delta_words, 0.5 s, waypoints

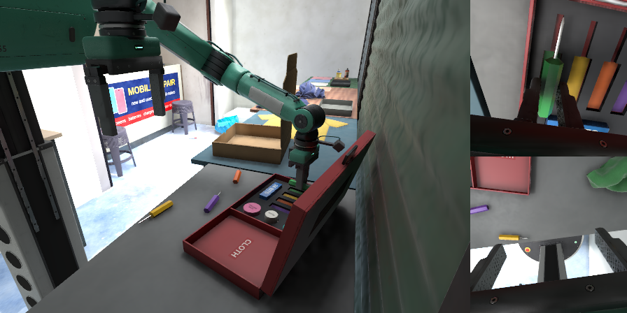R -163 112 421, 0 100 0, -36 0 -93, 110. L 202 404 709, 0 100 1, -61 0 -79, 20. Base. Camera 448, 0 40 92, 100 1 0

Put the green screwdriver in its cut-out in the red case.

R right 0 tipaway 0 L right 2 down 20 tipaway 0 close 8 B500500500
